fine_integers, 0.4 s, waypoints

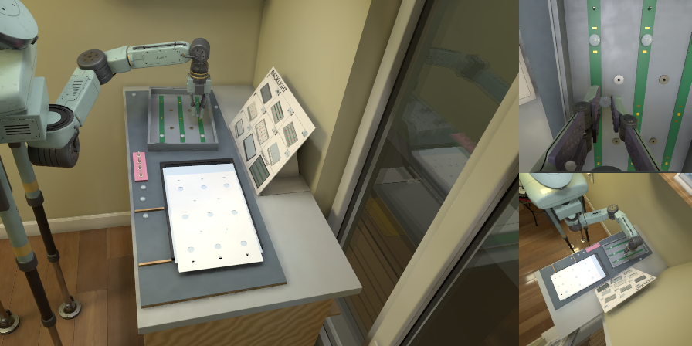R 700 267 83, 0 -1 -100, -99 13 0, 13. Base. Camera 396 -1060 913, 32 71 -63, 94 -31 13
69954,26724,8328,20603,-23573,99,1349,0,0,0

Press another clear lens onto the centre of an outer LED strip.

72093,31247,7016,20657,-23656,77,696,-13,10,0
